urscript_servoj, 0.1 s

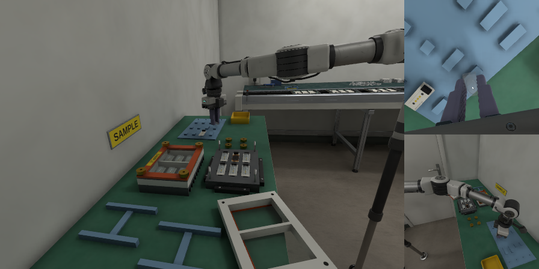R joints 6 85 93 53 -87 -84 -9, 805 -366 41, 0 0 -100, -77 -64 0, 17. Torso joints 677. Base. Camera 868 574 346, 0 -93 -36, -100 2 -6
servoj([0.1129, 1.4752, 1.6207, 0.9217, -1.5202, -1.4729, -0.1580])
rq_move(217)
set_torso([0.677])
set_base([0.000, 0.000, 0.0000])

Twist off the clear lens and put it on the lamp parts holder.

servoj([0.1207, 1.4721, 1.6218, 0.9082, -1.5196, -1.4714, -0.6141])
rq_move(255)
set_base([0.000, 0.000, -0.0001])
